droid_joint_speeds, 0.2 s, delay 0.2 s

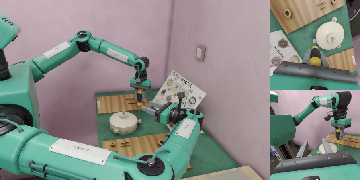R joints 89 48 -97 80 0 82 -98, 591 -163 262, -42 91 -3, 91 42 0, 50. L joints 116 12 -121 76 -58 75 93, 667 44 189, -1 1 -100, -66 75 1, 29. Torso joints 625. Base. Camera 207 -744 651, 43 80 -41, 88 -47 2

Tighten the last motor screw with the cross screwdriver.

[0.00, 0.00, 0.00, 0.00, 0.00, 0.00, 0.00, 0.54, -0.16, 0.10, 0.28, 0.04, -0.28, 0.13, -1.91, 0.83, 0.000, 0.000, 0.000, 0.00]
